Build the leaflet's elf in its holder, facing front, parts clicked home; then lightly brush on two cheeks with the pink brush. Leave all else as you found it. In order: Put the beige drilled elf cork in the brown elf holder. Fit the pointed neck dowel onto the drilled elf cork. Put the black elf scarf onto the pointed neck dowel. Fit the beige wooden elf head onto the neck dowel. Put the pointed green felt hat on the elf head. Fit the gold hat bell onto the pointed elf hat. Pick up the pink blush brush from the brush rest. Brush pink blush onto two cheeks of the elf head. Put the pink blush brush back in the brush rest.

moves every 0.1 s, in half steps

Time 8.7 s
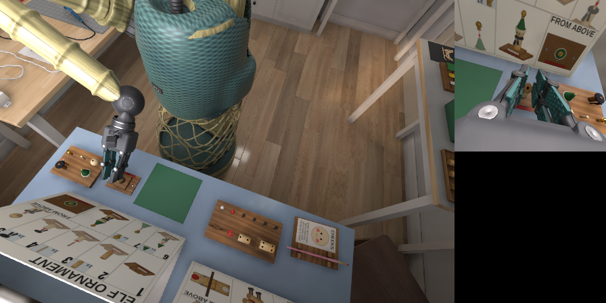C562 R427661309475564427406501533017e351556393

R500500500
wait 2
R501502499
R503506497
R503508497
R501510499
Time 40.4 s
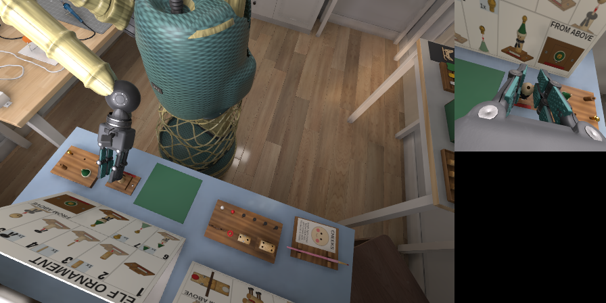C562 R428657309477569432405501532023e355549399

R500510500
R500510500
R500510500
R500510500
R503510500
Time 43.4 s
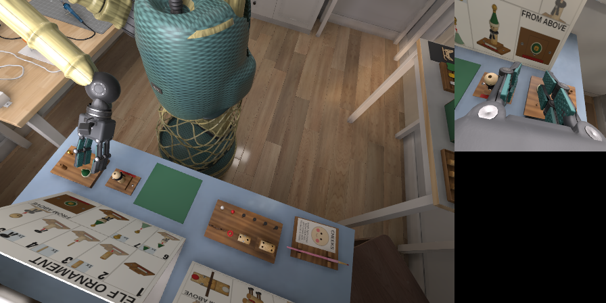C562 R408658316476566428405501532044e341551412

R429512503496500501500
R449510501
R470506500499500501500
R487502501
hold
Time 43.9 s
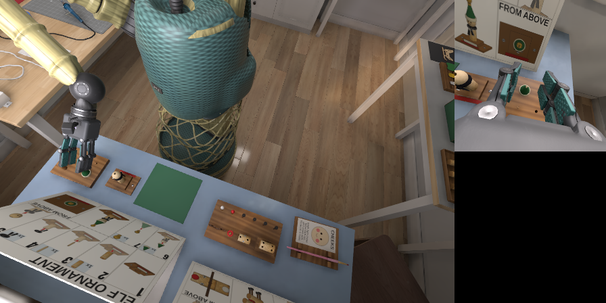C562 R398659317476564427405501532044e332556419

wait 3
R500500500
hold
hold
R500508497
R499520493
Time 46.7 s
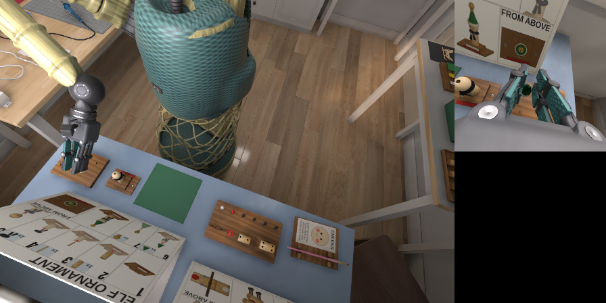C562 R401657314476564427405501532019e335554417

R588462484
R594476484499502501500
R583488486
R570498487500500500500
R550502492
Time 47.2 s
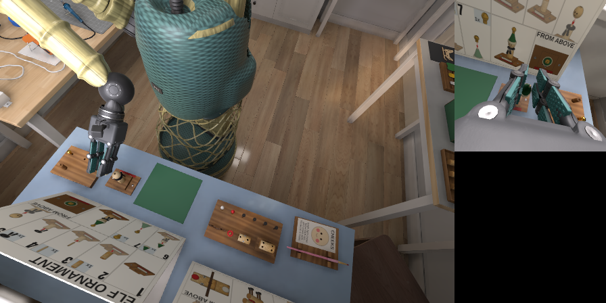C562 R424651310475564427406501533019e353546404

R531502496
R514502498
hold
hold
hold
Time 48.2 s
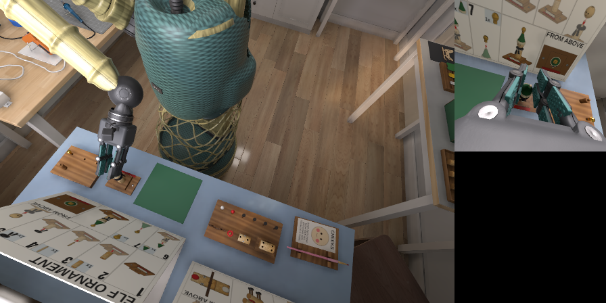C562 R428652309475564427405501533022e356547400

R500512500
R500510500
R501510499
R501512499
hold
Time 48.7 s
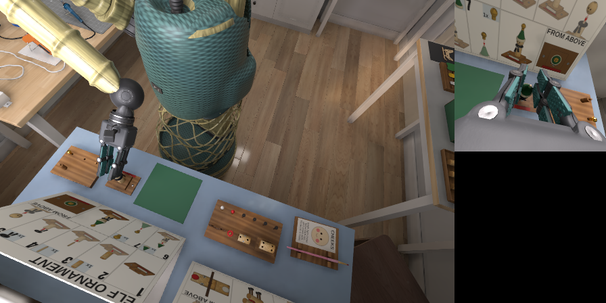C562 R428654310475563427406500533022e357548399

hold
R501504499
R501502499500500497522
R503500497
hold
hold
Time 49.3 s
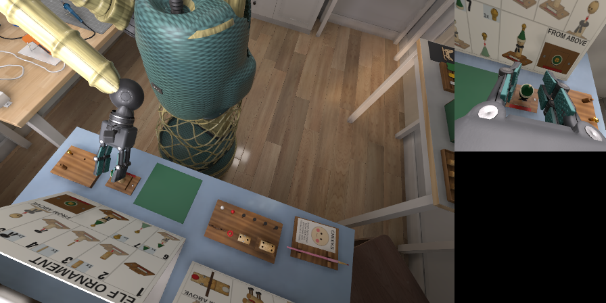C562 R428654309475564427406501533044e356548399

hold
hold
R504492510
R503484521e506482521
R499476537e499476537
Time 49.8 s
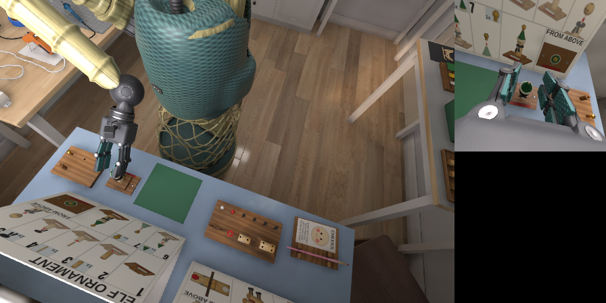C562 R429652312476564427406501533044e357546401

R484476547503502500496
R449492545504508499500
R418514538506510497493
R402526533507512496500
R402528533507512496497
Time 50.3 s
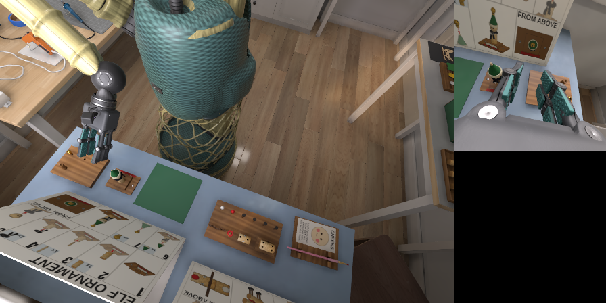C562 R410654323472567432408502540035e345546415

R402526533506512497500
R404526531507512499500
R408526530507512499500
R417524528504510499496
R434518523504508499500
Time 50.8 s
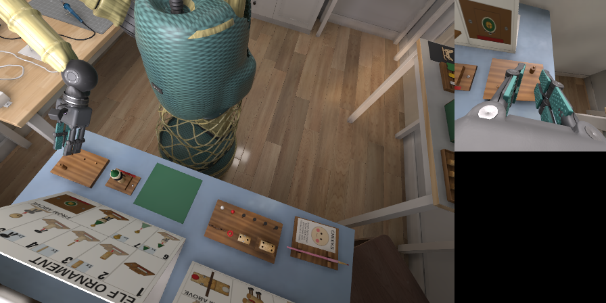C562 R387660331467571438412502548030e329554432

R453512516504506499500
R473506509503504500500
R487504504
hold
R500500500
hold
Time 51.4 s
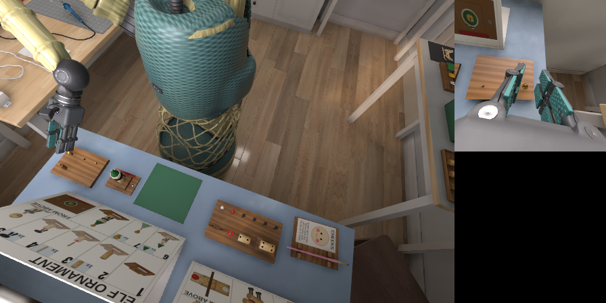C562 R380662333466572440414501551030e325556438

hold
hold
R502504496
R499512493
R498522489
R498528489
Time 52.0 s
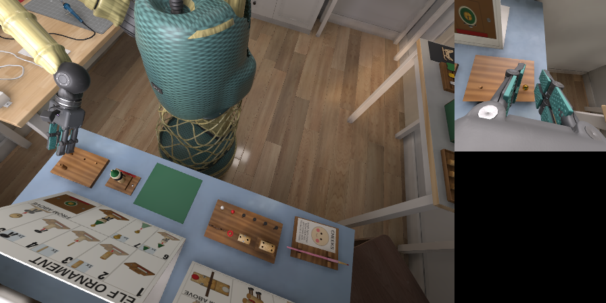C562 R379665332466572440414501551030e325558435

R499524493
R500516497
R500508500
hold
hold
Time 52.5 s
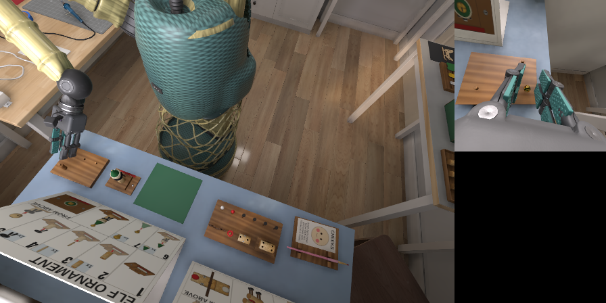C562 R379669331466572440414501551030e324560431

R500500500500500500470
hold
hold
hold
hold
hold
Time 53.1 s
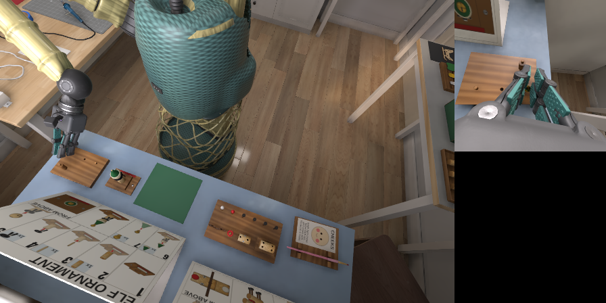C562 R379669331466572440414501551011e324560432

R501488501
R503474500
R504454499
R512440495
R539440480500502500500
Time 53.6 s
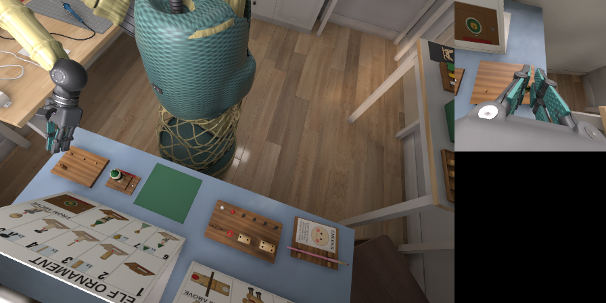C562 R381658330466572440414501551011e326555437

R568450467
R585464460
R589468458
R589470458
R588472457
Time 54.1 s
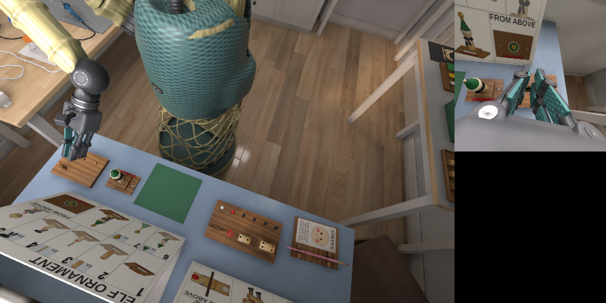C562 R404648319465572441414501552011e344544421

R588476457
R587480461
R576488465
R565498470
R543502479
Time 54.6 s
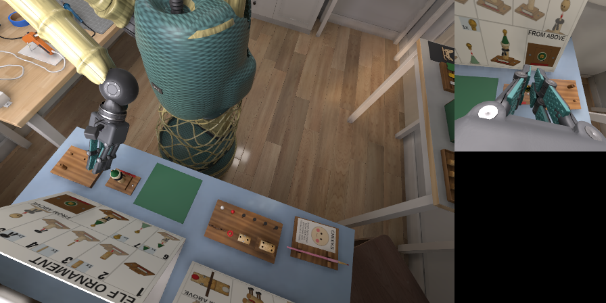C562 R425645310465573441414501551011e361540406

R526502487
R512500495
hold
hold
hold
R500502500
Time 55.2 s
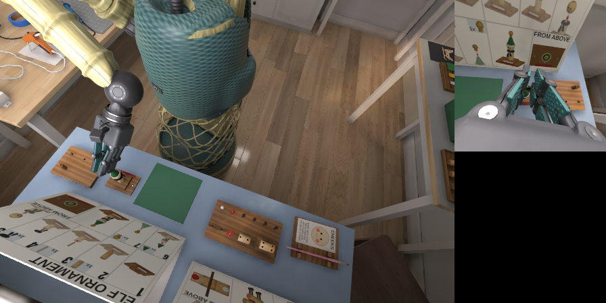C562 R427645309465572440414501551011e364540403

R500506500
R500508500
R500508500
R501510501
R501510501
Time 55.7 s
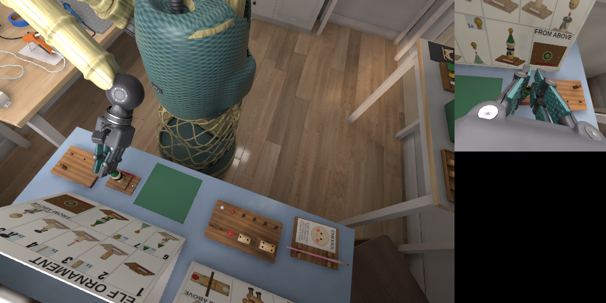C562 R428647309465572440414501551011e364541402

R500510500
R500508500
R500508500
hold
hold
R500504497500500500500
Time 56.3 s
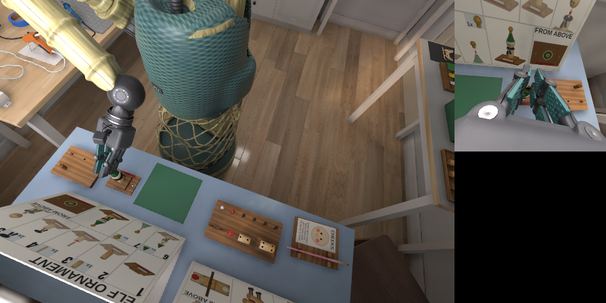C562 R428648309465572440414501551011e365541401

R500502497500500500525
hold
R500502500
hold
hold
R500498500
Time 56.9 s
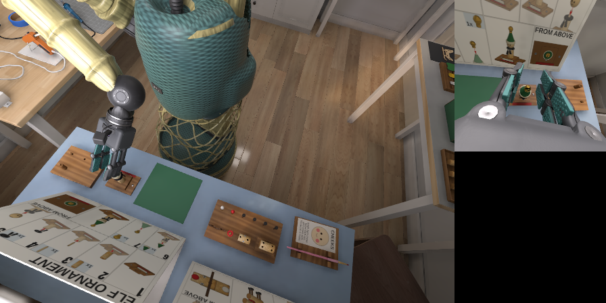C562 R427648309465572440414501551036e365541401

hold
hold
R505492506
R509484513
R513472526
R520464539499496501500
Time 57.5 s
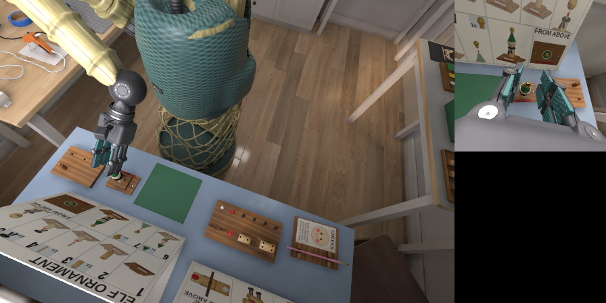C562 R429645312465572440414501551036e365539404

R523462558496488504500
R523466572496480504500
R520472569494478503500
R515482557494480503500
R511488541497486503500
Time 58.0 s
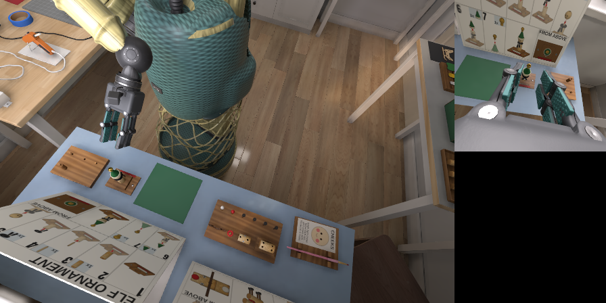C562 R435636329473568431407501537036e362533419

R507492526499490501500
R504496510499496501500
hold
hold
hold
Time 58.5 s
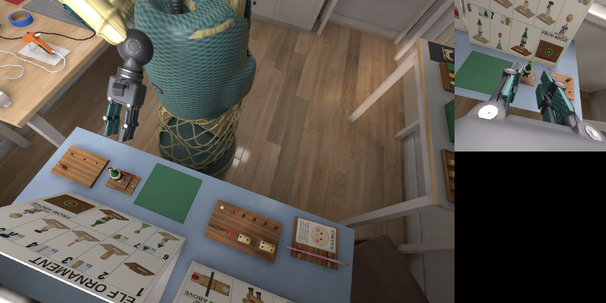C562 R436635332475566429405500533036e361532422

hold
B500500494
B500500484
B500500473
R499500501 B500500463
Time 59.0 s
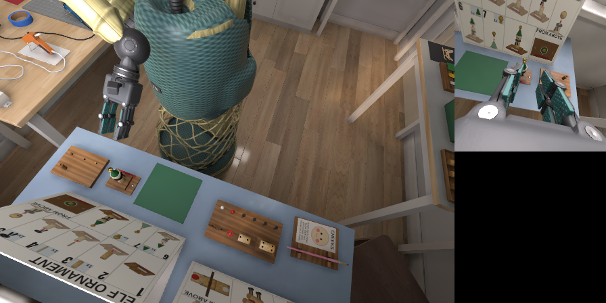C562 R431635334472567431407500537036e360532427

R499500501 B500500453
B500500444
B500500436
B500500431
R500500500 B500500426
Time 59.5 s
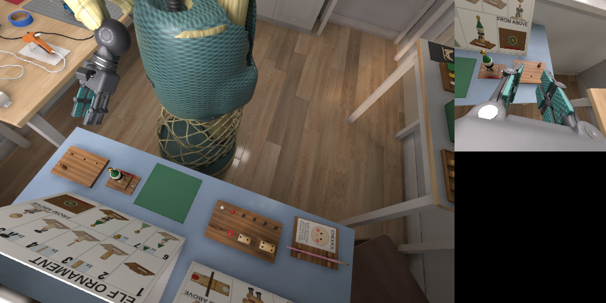C562 R408635347458567438417500556036e359532453

B500500423
R500500503 B500500422
B500500422
B500500425
B500500429
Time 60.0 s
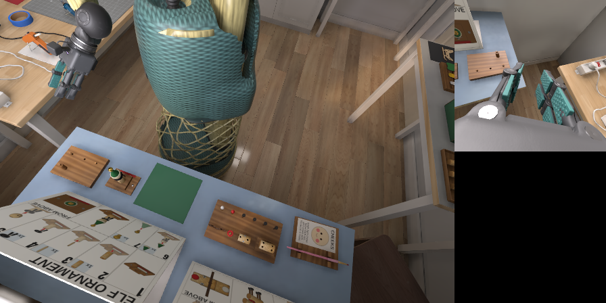C562 R382635371442567453437500578036e367533487

B500500434
B500500440
B500500449
R500500497 B500500459
B500500469
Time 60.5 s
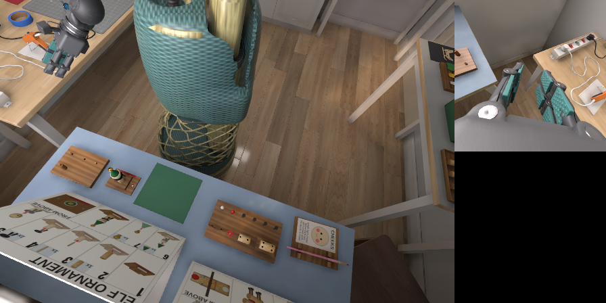C562 R370635391434567466454500589036e378533509

R500500497 B500500479
B500500490
R503500497 B497500498
B489500501
B480500501
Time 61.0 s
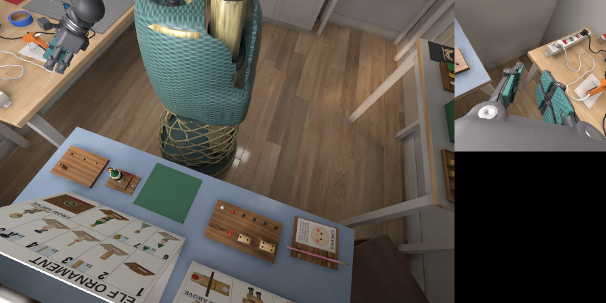C562 R368636396432567469459500591036e383532512

B472500501
R500498500 B463500500
B456500500
B449500500
B442500499
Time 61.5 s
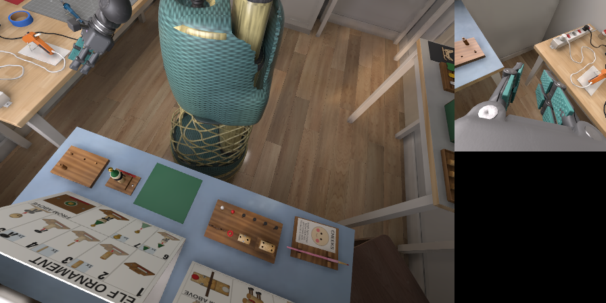C562 R391635397432567469459500591036e405532513

B438500499
B435500499
B432500499
B430500499
B431500499
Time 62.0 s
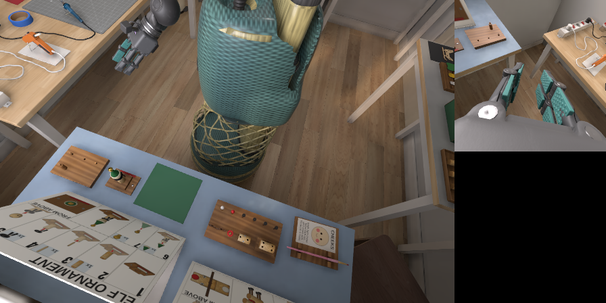C562 R427635400432567470459500591036e441532516

B432500499
B435500500
B439500500
B445500499
B450500499
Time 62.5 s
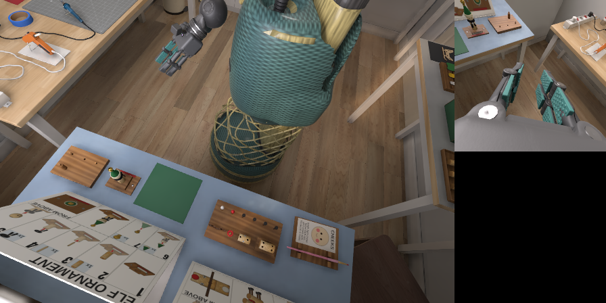C562 R461635402432566470459500591036e475532518

B457500499
B465500500
B473500500
B482500500
B491500500
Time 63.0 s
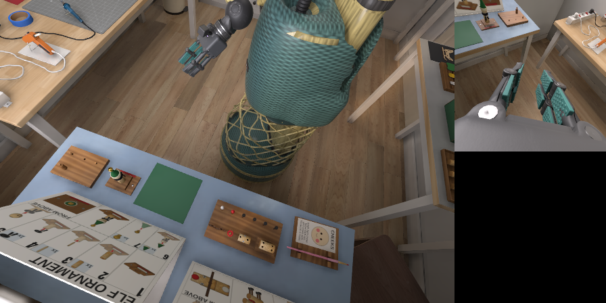C562 R479635403432566470460500591036e493532519

B498500503
B501500512
B501500524
B500500535
R503500497 B500500545
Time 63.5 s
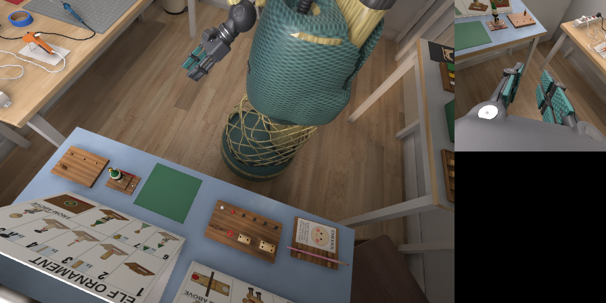C562 R482635396434567465454500589036e489532513

B501500554
R500500497 B501500562
B500500568
R501500499500498500500 B500500573
B500500576
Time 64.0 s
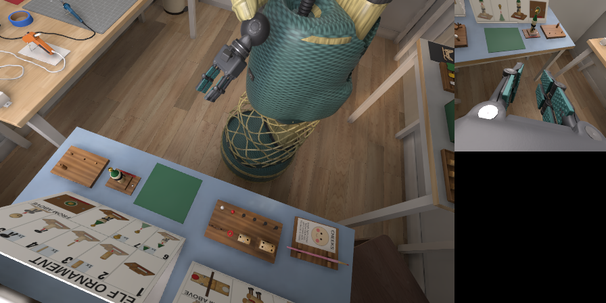C562 R499635373444567450433500574036e477532487

B500500577
B500500578
B500500576
B500500573
B500500567
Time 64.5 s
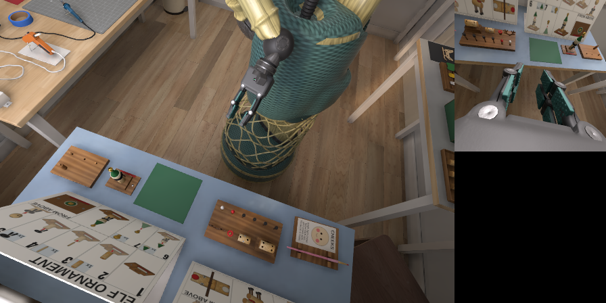C562 R524635350461567436415500552036e471532454

B500500561
B500500553
B500500544
R499500501 B500500534
B500500523
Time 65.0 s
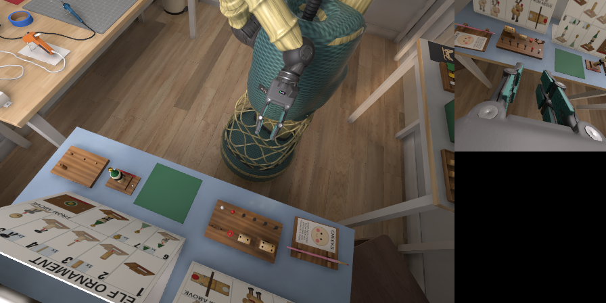C562 R544635340474567430406500535036e472533432

B500500511
R499500501500502500500
hold
hold
R501500499
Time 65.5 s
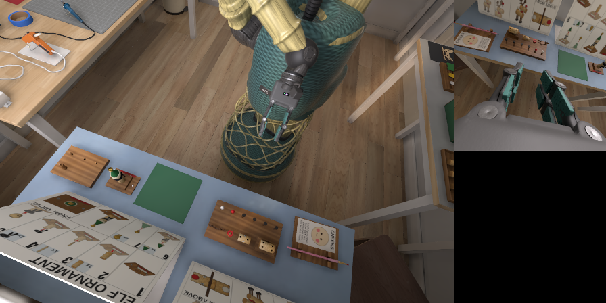C562 R546636340474567430406500534036e472532430

R505500493500496500500
R509502483500490500503
R514504468500482500500
R522506456500476500504
R528508445500470500500
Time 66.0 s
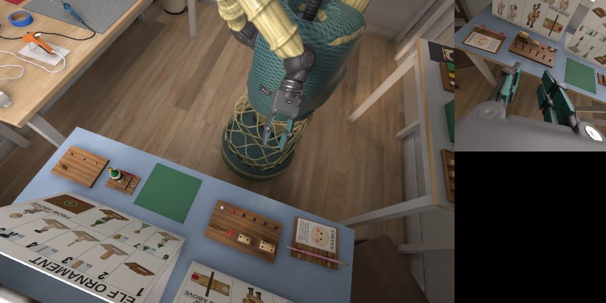C562 R550637332485567427402499520040e470536426

R532510438500464500500
R534510433500462500500
R534510433499460499504
R535508435499460499500
R534508433499462499500
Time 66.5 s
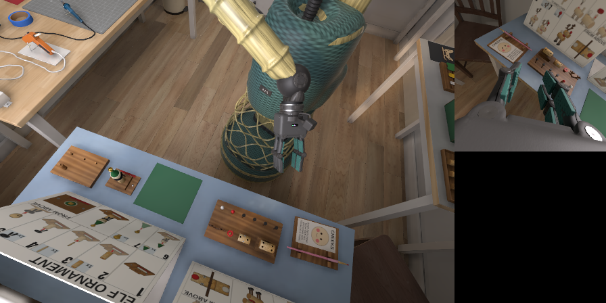C562 R559639314511567427401499484044e463546416

R534508433499462499500
R535510435500462500504
R534510436500462500500
R534508436501462499500
R532508438500462497500
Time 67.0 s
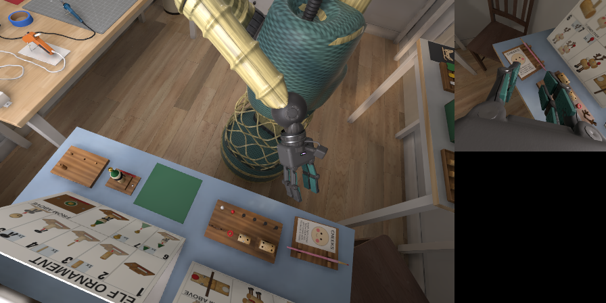C562 R569642296536568436413500451048e464553405

R531508439499464499505
R529508440499466499500
R529508443499468499500
R528508442499468499500e465612432
R531508439500464500500e483610431
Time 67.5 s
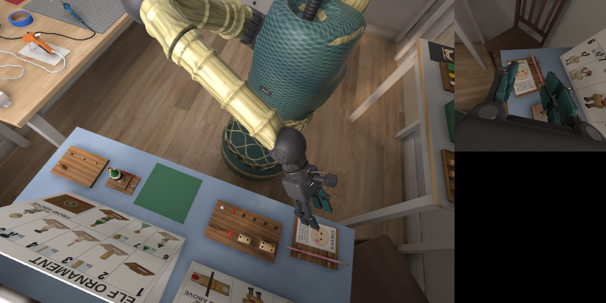C562 R577644280554567450432500426053e458574389

R535510438500462500504e496618428
R535512435499462499500e503634424
R534512436499462499500e517634424
R534514436499462499500e537620428
R532528443499466499503e548602437
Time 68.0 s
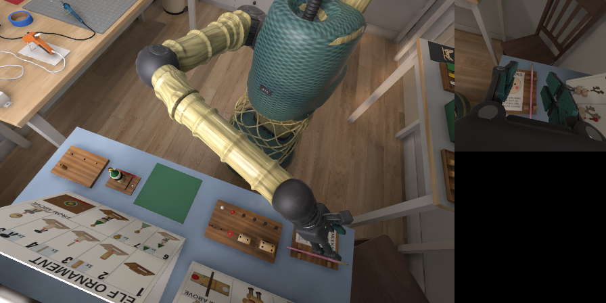C562 R586647262569567473463501407060e462608368

R526554454499474499500
R517566468497482500500
R509558483
R504540496500498500500
R501524501500500500500
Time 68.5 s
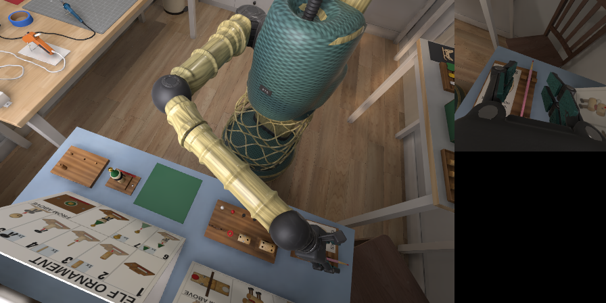C562 R589661257572567481475500403060e470625360

R500512500
hold
hold
hold
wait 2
R506508497500500500488
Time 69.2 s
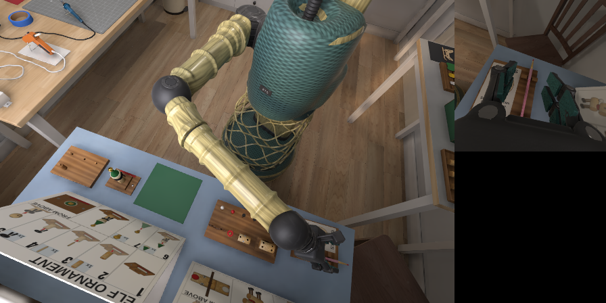C562 R589662256572567481474500403060e470626360

R513518493500498500467
R522532488
R525540488500498500492
R514536492
R506526497
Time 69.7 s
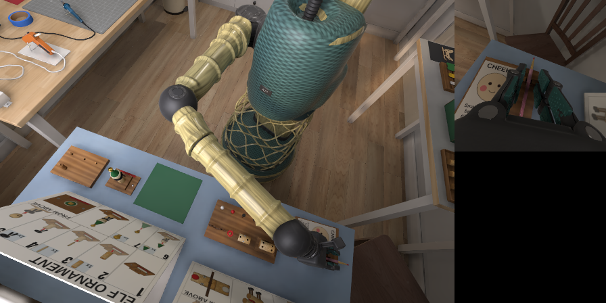C562 R593671254572567482476500403026e474632357

R500512500
hold
hold
R501500501500500500474
hold
hold
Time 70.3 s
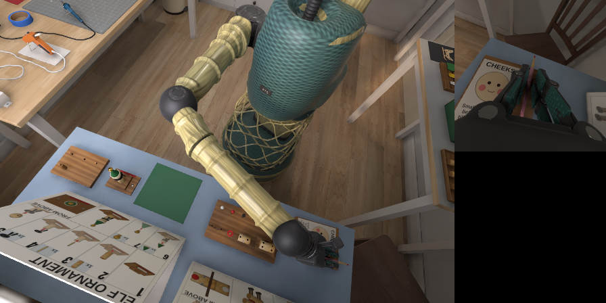C562 R594672254572567482476500403006e474633357

hold
hold
hold
R500486500
R500472500
R500450500
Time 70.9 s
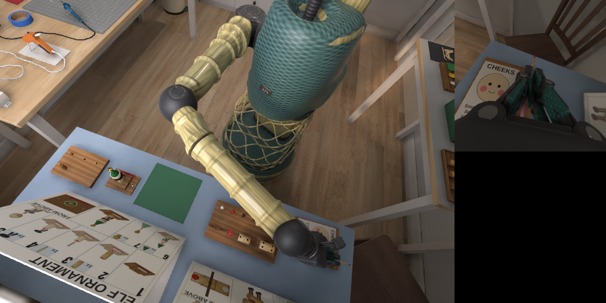C562 R594669254572567482476500403005e474631357

R497434500e501456504
R481422509499504501500
R462420521499512501500
R439444537499520499500
R420474546497524497500
